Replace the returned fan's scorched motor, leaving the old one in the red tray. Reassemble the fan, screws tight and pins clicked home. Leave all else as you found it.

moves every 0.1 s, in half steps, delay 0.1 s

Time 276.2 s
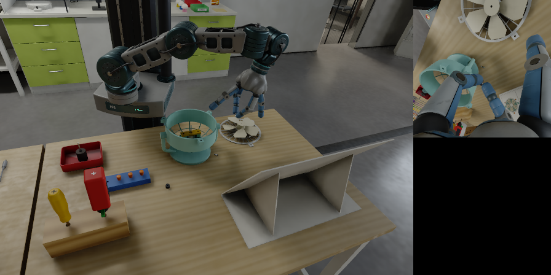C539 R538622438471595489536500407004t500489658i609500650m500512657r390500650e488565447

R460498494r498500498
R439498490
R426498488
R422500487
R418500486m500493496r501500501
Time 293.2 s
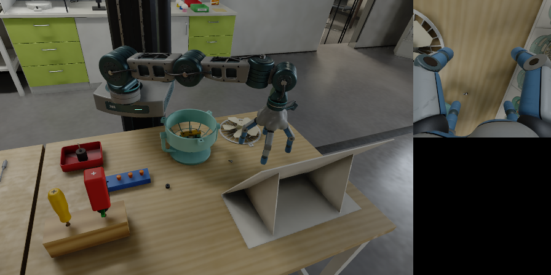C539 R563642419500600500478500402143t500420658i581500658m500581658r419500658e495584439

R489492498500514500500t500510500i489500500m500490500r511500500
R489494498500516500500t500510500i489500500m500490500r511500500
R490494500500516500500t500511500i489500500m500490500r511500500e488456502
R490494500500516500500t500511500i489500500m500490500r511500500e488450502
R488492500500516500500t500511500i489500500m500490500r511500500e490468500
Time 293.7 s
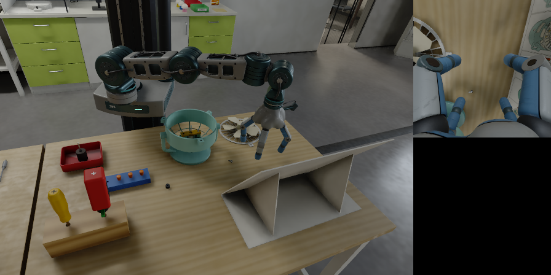C539 R561640418500600500464500407110t500437658i565500658m500566658r435500658e492580440

R487494498500516500500t500511500i489500500m500489500r511500500e490482500
R489492498500514500500t500512499i488500499m500489499r512500499e490486500
R490494502500514500500t500513499i488500499m500488499r512500499e492492500
R490494500500516500500t500513500i488500500m500488500r512500500e488490500
R487494498500516500500t500512500i488500500m500488500r512500500
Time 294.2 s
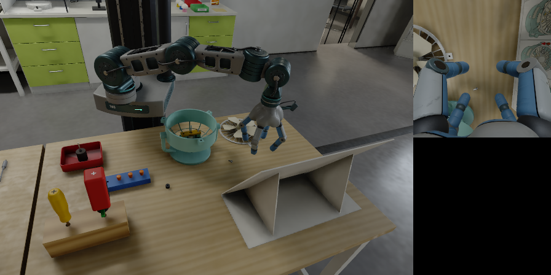C539 R558638418500600500451500413076t500456657i548500657m500550658r452500657e489574440

R488494500502514500500t500512500i488500500m500488500r511500500
R490492500500514500500t500512500i488500500m500487500r512500500
R487494498500516502500t500505500i488500500m500488500r512500500
R490494500500516502500i499500500m500494500r504500500
R490494500500516500500t500507498i491500497m500491497r509500497
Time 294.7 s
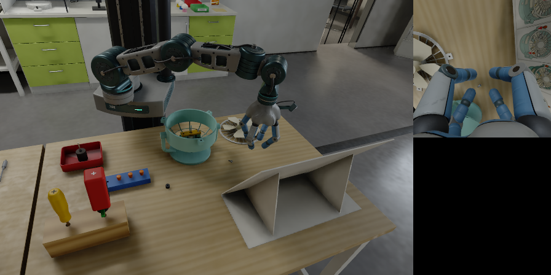C539 R555637418500600500439500421039t500474658i530500657m500532658r470500657e486572439

R489494498500516500500t500502500i496500500m500495500r504500500
R489494498500516500500t500505498i490500497m500490497r510500497
R490494500500516500500t500498501i500500501m500499501r500500501
R488494500500516500500t500504499i495500498m500495498r505500498
R487496498500516500500t500498501i503500502m500503502r497500502
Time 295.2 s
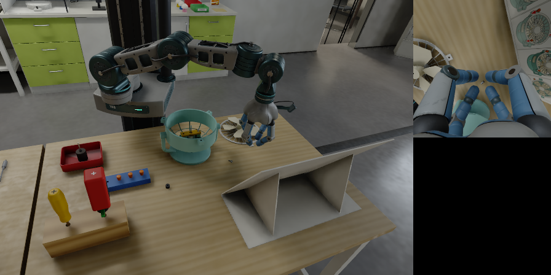C539 R552635418500600500428500431026t500477656i522500656m500522656r479500656e483570439

R490496500500518500500
R488496500500520500500
R487498498500520500500
R488500500502520500500r499500500
R487502498502516500500
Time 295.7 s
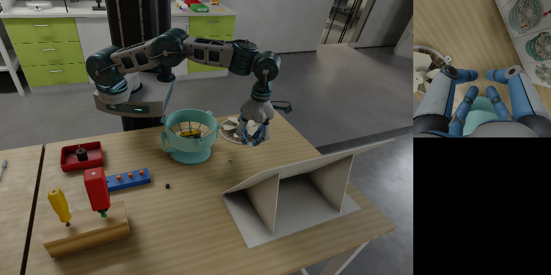C539 R549634418500600500417500444030t500476657i524500657m500525658r476500657e480569439

R485504499500512500500
R485508499500510500500
R486510501500506500500
R485512499500504500500
R487514498500504500500
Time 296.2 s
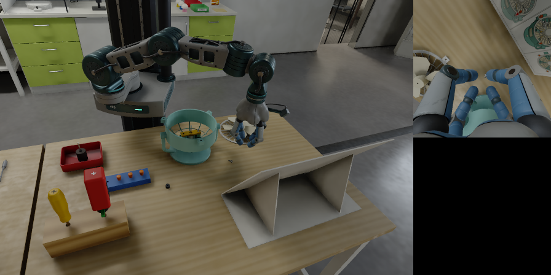C539 R546636418500600500411500454030t500476657i524500658m500525658r476500657e477568439

R490516500500504500500
R490516500500504500500
R490516500500504500500
R489516498500504500500
R492516500500504500500
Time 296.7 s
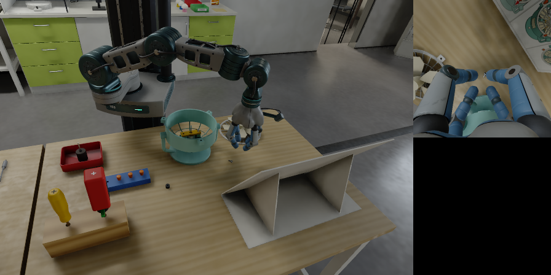C539 R543640417500600500410500457030t500476657i524500658m500525658r476500657e474568439

R490516500500504500500
R490516500500506500500
R489516498
R490516500500504500500
R490516500500504500500
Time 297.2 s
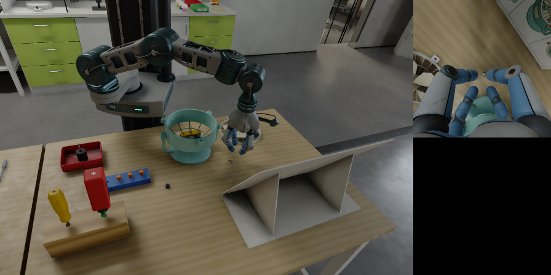C539 R540645417500600500408500461030t500476657i524500658m500525658r476500657e472569439

R490516500500504500500
R491514498500504500500
R496508499
R498504500
hold
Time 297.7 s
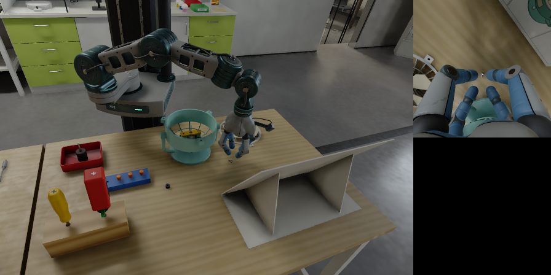C539 R538648417500600500407500464030t500476657i524500658m500525658r476500657e471569439

hold
R498510498500508500500t500504500i495500500m500494500r505500500
R494520499500514500500
R492528502500518500500t500504500i495500500
R494530501500520500500t500502499i495500498m500495498r504500498
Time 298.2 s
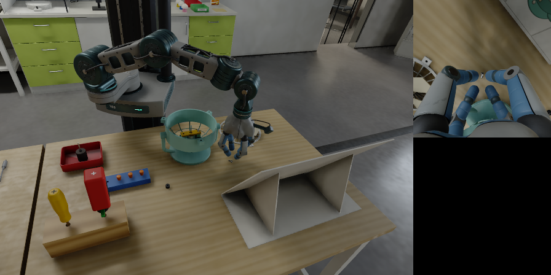C539 R537651417500600500405500469023t500479657i521500658m500521658r479500657e470570439

R496532501t500508497i488500494m500488494r512500495
R498532500500504500500t500502499i496500498m500495498r504500498
R498526500t500505498i492500497m500492496r508500497
R500520500t500507496i489500494m500489494r511500494
Rt500498502i503500502m500503502r497500502
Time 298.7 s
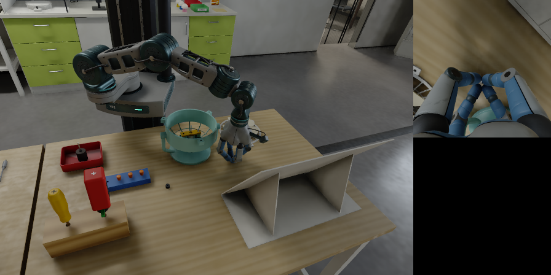C539 R536659417500600500403500477009t500484655i513500654m500512654r487500654e471573438

R500502500i508500504m500507504r493500504
Rt500499503i503500504m500502503r498500504
Rt500503501
Rt500504498i493500497m500493497r506500497
Rt500501500i499500500m500499500r501500500
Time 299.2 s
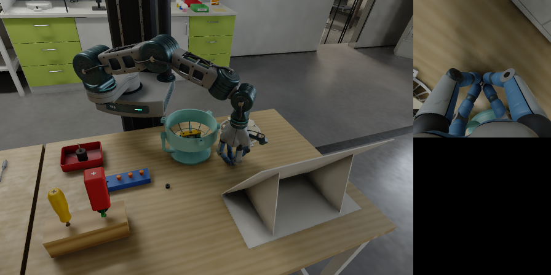C539 R536660417500600500403500477010t500485657i515500658m500514657r485500658e471574438

Rt500500501
Rt500500501i501500501
hold
hold
R513500504500492500500
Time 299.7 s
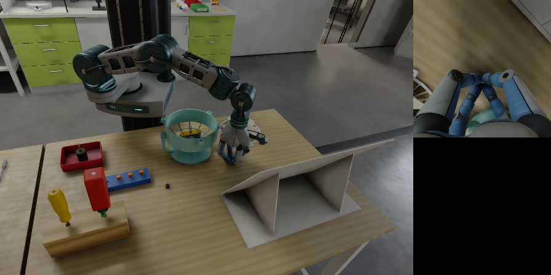C539 R536660417500600500403500477008t500486657i514500657m500513657r486500658e471574438

R526500507500484500500
R534500508500480500500
R534500508500478500500
R534500510500476498500
R536500509500476498500e529522502
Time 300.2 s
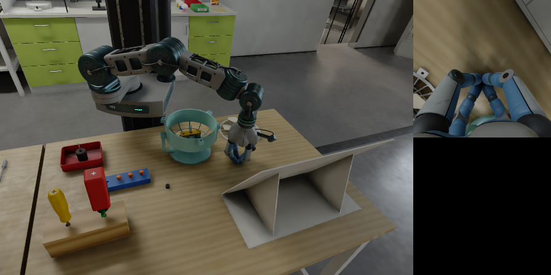C539 R544660419500600500407500462008t500487657i514500657m500513657r486500658e476576439

R534500510500478500500e529518504
R534500510500480500500e529516504
R535500511500482500500e528510507
R534500510500482498500e529512504
R531502510500478500500
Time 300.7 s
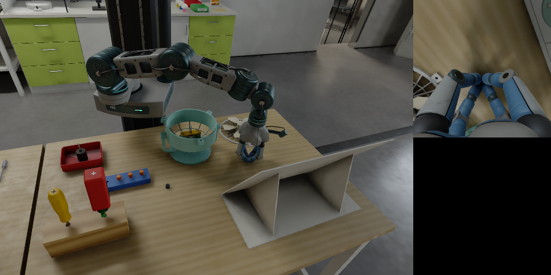C539 R553660421500600500416500445008t500487657i514500657m500513657r486500658e484579440

R529500511500472500500
R531500514500466500500
R538498515500462498500
R540500517500462498500
R540500519500462500500
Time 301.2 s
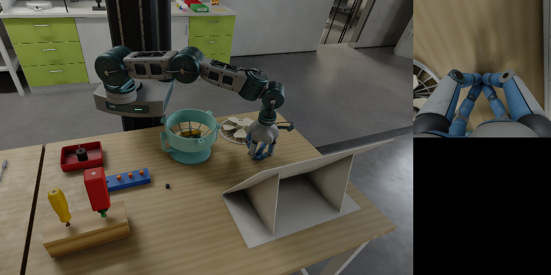C539 R562660425500600501436501423008t500487657i514500657m500513657r486500658e492582442

R540500519498460500500
R542500518498460498500
R540500519500462498500
R542498518500462500500
R540500519500462500500
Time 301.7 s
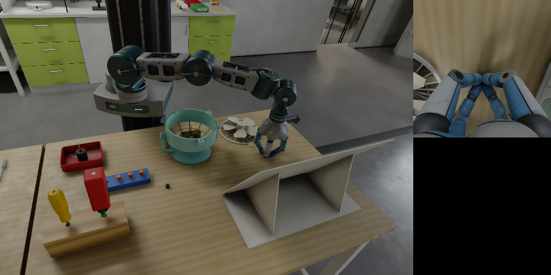C539 R573660430500600500467500406008t500487657i514500657m500513657r486500658e502586446

R541500521500462500500
R536500519500462498500
R532500520498460498500
R529500521498460498500
R525500526500462500500e527518525
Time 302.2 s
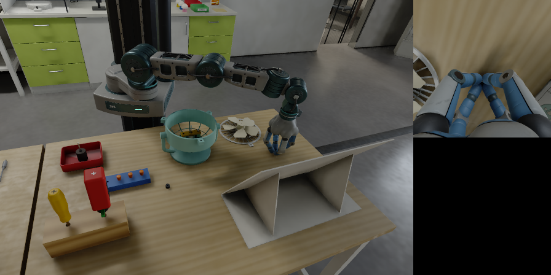C539 R583660435500600500503500400008t500487657i514500657m500513657r486500658e512590452

R524500530500462500500
R523500536500462500500
R520500539500462500500
R518500539500462500500
R512500540500462500500
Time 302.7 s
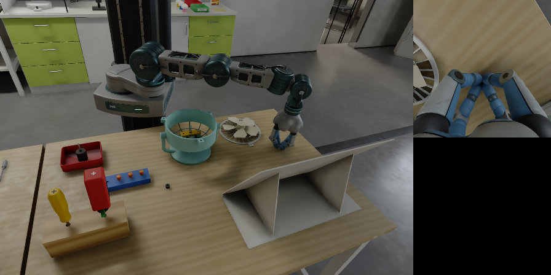C539 R589660444500600501538501408008t500487657i514500657m500513657r486500658e518593459

R509500543498462498500
R507498544500460498500
R504498542500462500500
R501500545500464500500
R499500547500464500500
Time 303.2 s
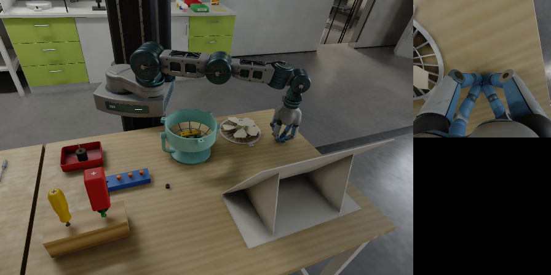C539 R591660455500600500568500427008t500487657i514500657m500513657r486500658e519593465

R496500542500464500500
R494500540500464500500e494504511
R491500538500462500500e492508510
R489500537500462500500
R489500539500462500500
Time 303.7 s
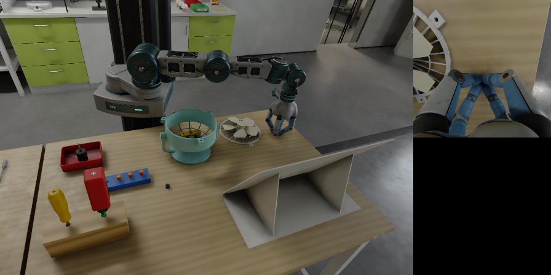C539 R590660466501600500589499454008t500487657i514500657m500513657r486500658e517593469

R485500540500460502500
R484500542500460502500
R484500542500462500500
R484500542500462500500m500500501e484504513
R484500542500462500500
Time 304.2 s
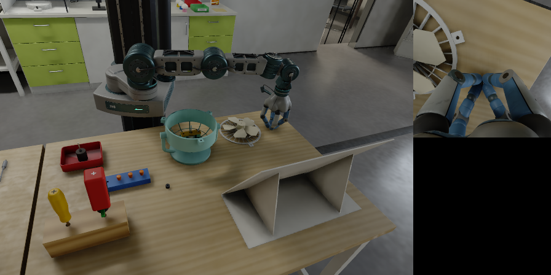C539 R586660477501600500599499489008t500487657i514500657m500514657r486500658e514592472

R484500544500462502500
R483500540500464502500
R491502524502478500500m500499499r501500499
R497500507502492500500
hold
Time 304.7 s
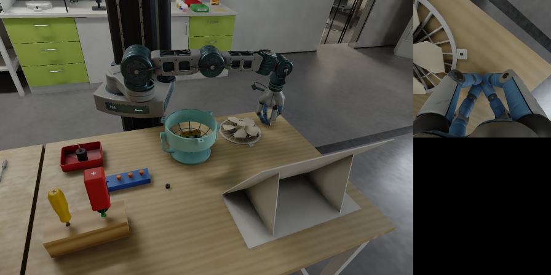C539 R582660486500600500599500517008t500487657i514500657m500513658r487500657e511592476

hold
R494498520500484500500
R487498535500468500500r500500501
R482500544500462500500
R484500542500462500500e489504516
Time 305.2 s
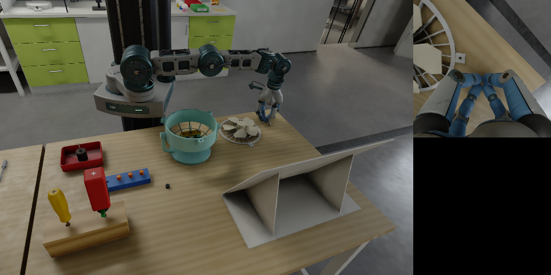C539 R581660491500600500595500531008t500487657i514500657m500513657r487500657e510591477

R486500542500462500500e491506518
R485500538500466500500
R486500531500474500500
R489500525500484500500
R491500524
